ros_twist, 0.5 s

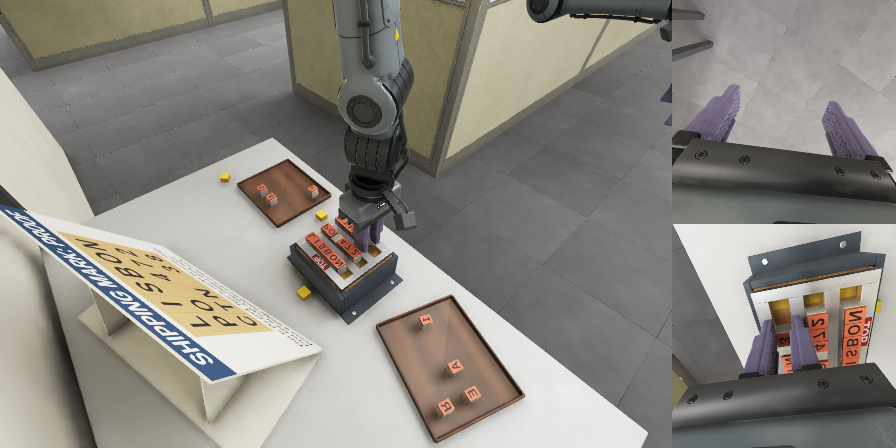R 108 -559 91, 0 0 -100, -35 -94 0, 19. L 532 -57 217, 0 0 -100, 0 100 0, 94. Camera 257 -915 561, -34 57 -74, 87 50 -2

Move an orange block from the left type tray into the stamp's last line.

right_twist: {linear: {x: -0.002, y: 0.000, z: -0.007}, angular: {x: 0.00, y: 0.00, z: 0.00}}
right_gripper: {position: 0.034}
left_twist: {linear: {x: 0.000, y: 0.000, z: 0.000}, angular: {x: 0.00, y: 0.00, z: 0.00}}
left_gripper: {position: 0.094}
